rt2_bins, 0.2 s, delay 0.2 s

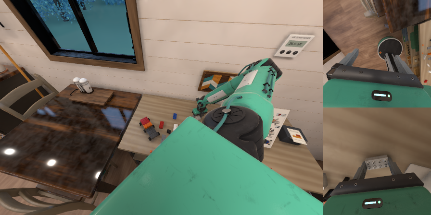R 273 -680 19, -1 -2 -100, -51 -86 2, 63. L 391 372 501, 0 0 -100, 0 -100 0, 110. Base. Head -46 49. Camera 107 -57 798, 46 -47 -75, -72 -70 0

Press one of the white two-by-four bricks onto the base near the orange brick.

0 134 144 148 128 128 132 140 128 128 128 128 128 128 0 128 128 128 128 128
